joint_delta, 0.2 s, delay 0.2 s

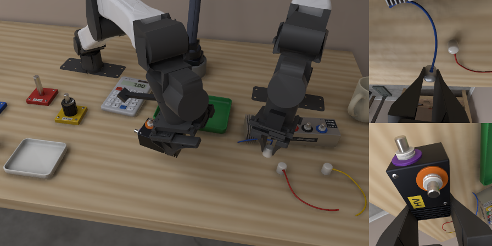R joints 45 56 32 85 74 -34, 382 53 871, -11 28 -95, -98 15 15, 50. L joints 8 -2 117 47 88 -3, 349 253 874, 29 -9 -95, 21 98 -2, 19. Camera 875 193 1385, -73 -17 -67, -24 97 2

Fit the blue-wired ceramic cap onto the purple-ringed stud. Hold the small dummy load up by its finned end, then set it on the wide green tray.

R458521462531432733490 L554405504511473522490
